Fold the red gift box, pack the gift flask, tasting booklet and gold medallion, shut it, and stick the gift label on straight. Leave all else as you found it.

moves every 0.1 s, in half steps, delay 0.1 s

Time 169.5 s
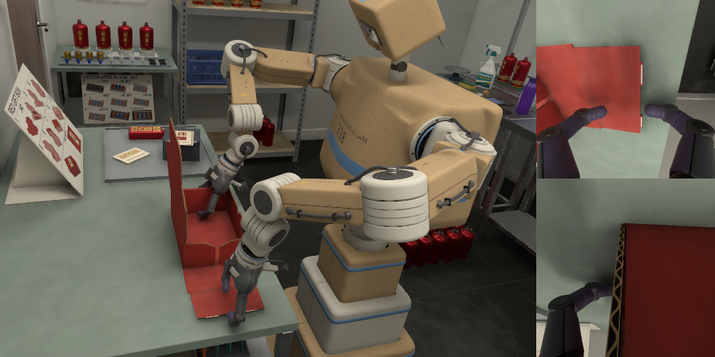C528 R469669511453587484530499405023t500480630i500519631e489576563 L497669424475596512525519405048t500533630i500468630e554578387

L497500514
L497500514t500499501
L497494512
L498488508
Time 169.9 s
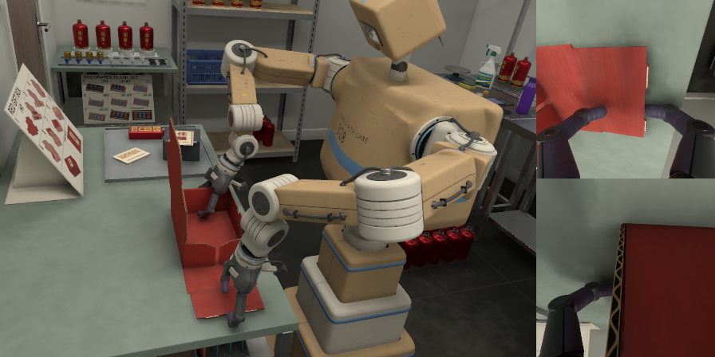C528 R469669511453587484530499405023t500480630i500519631e489576563 L496669426475596512525518405048t500533629i500468630e553578389

L499484506t500499501
L501482506t500498500
L501480506506500501500
L499478506510502502500t500497500
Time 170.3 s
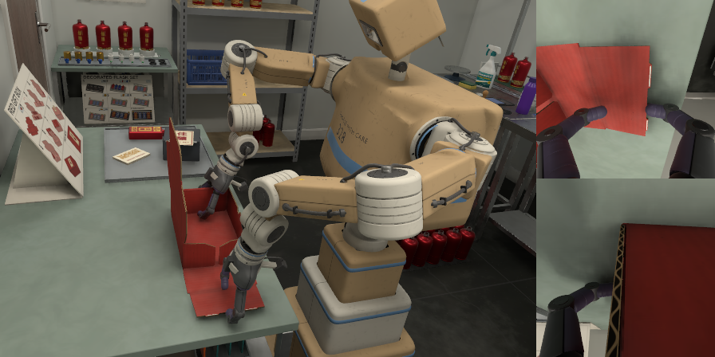C528 R469669511453587484530499405022t500480630i500519631e489576563 L496667426475596512525519405049t500534631i500468630e554577388

L498480508511502505500
L500480508511504505500
L500480508515504505500e522498482
L500480510521504507500t500496499e527498481
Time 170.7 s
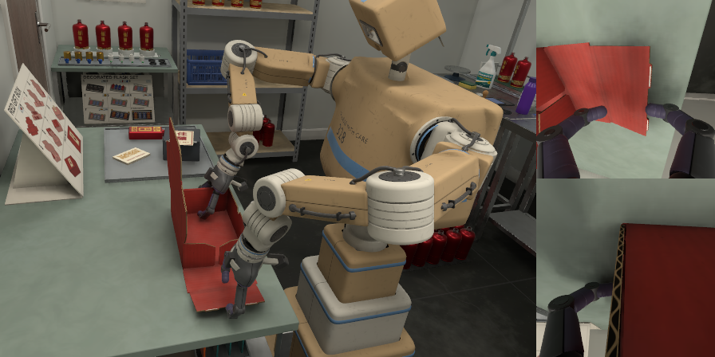C528 R469669511453587484530499405022t500480630i500519631e489576563 L496663427473594521523527407050t500534631i500468630e558576384

L500480510523506507500e529506480
L499478512523506507500e529516480
L499480512525506508500e529516480
L499482514525506508500t500495499e525516481
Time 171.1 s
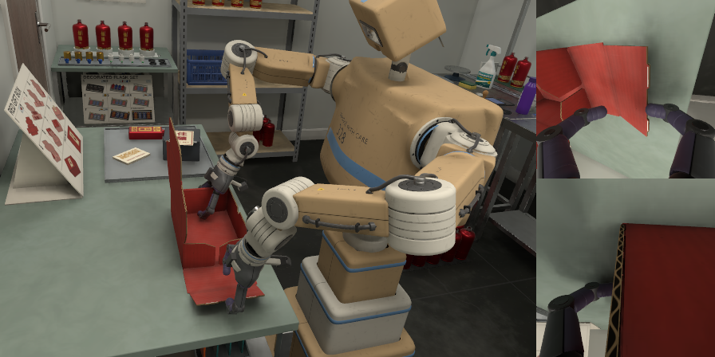C528 R469669511453587484530499405022t500480630i500519631e489576564 L496659428469588536518542411050t500535631i500468630e565578380

L499482514526506510500
L498482516526506510500t500495500
L498478518523506507500t500495501
L498470518521506507500
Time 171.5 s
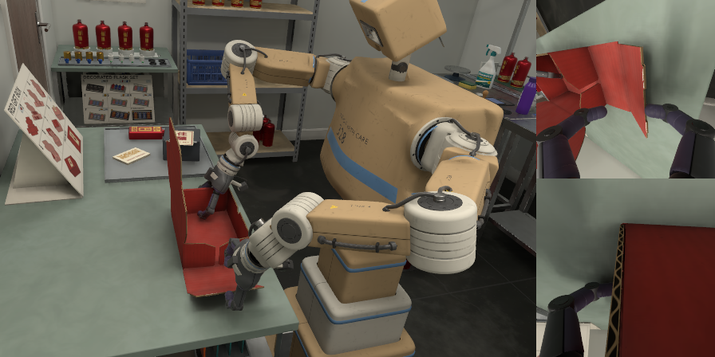C528 R469669511453587484530499405022t500480630i500519631e489576564 L496655430466579552512558420046t500531630i500468630e570581377

Ri500511506 L499466514519506506500t500499501
L500464510519504506500t500500501
L499464512519504506500t500501501
L499466512517504506500t500500501
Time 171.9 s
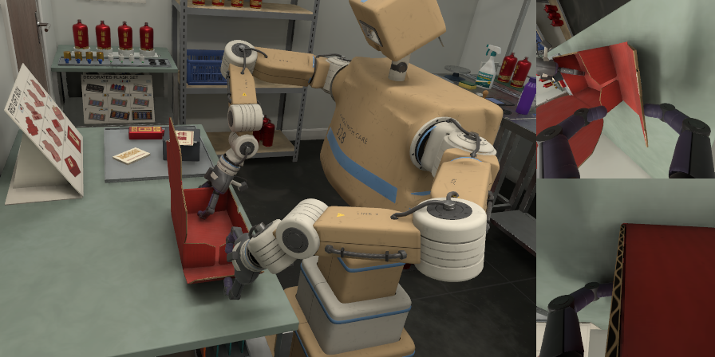C528 R469669511453587484530499405022t500480630i500519631e489576564 L495648433465569563507569428046t500531632i500468630e573582375

L498478508510502502500
L499490504t500500501
hold
Lt500501500
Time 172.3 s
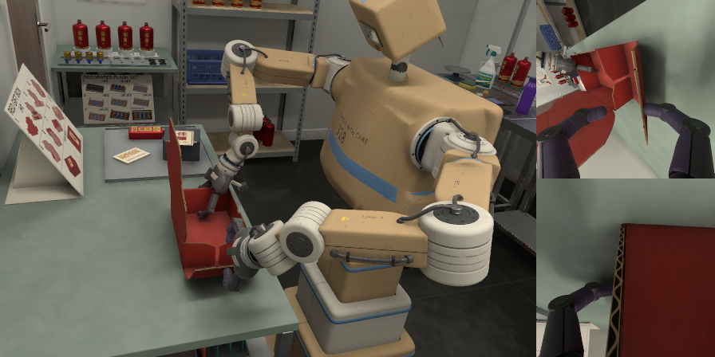C528 R469669511453587484530499405022t500480630i500519631e489576563 L495644434465564568505574433047t500532633i500468630e574583375

L501494506
L494480525496500499500
L485466548490498498500
L478464571484496497500
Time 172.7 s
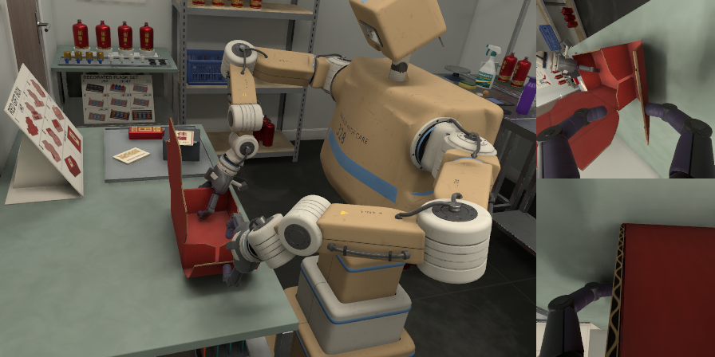C528 R469669511453587484530499405022t500480630i500519631e489576564 L493641439465567566506572430049t500533633i500468630e571581376

L474468588481496494500e432462540
L470476600479496493500e418456557
L467486603477494493500
L470504600481496494500
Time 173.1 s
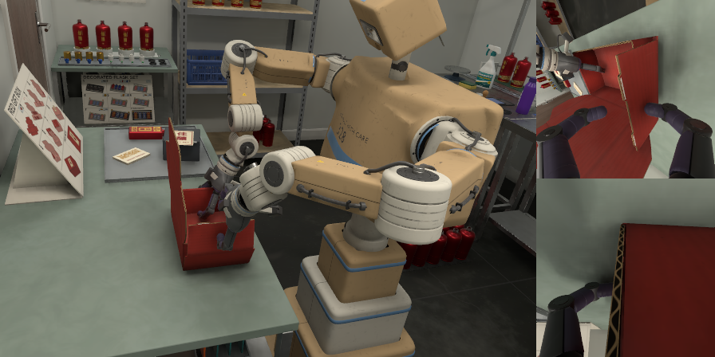C528 R469669511453587484530499405023t500480630i500520631e489576563 L487637458466577554511560421048t500533633i500468630e555572388

L470520596484496497500
L475548583484496497500
L483556560486496497500
L498514510498500500500
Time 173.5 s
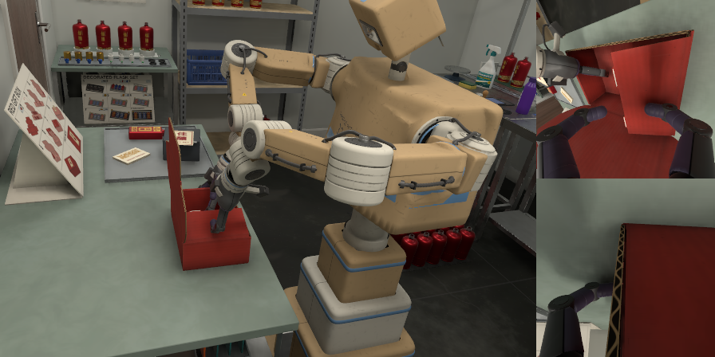C528 R469669511453587484530499405023t500480630i500520631e489576563 L482645474468584544515550415048t500533632i500468630e541573405

L516462454511502505500e541488444
L529446416515502505500t500501500
L534458403515504505500
Ri500510506 L532478401512504503500
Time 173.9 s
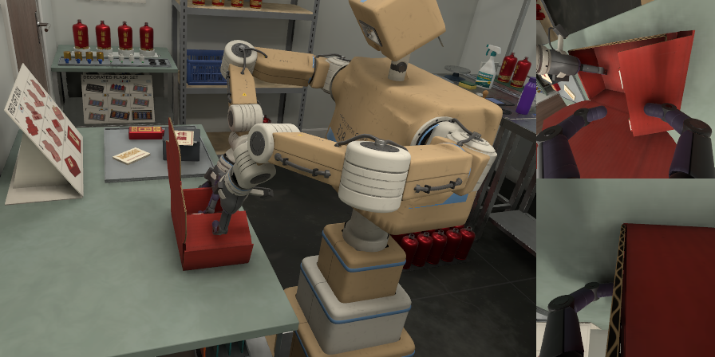C528 R469669511453587484530499405023t500480630i500520631e489576563 L486637461466579551512557419048t500533632i500468630e552571391

L529488396510502502500
Ri500509506 L526496391508502502500t500500498
L523506395506502501500e562508459
L519532406504502501500t500499498
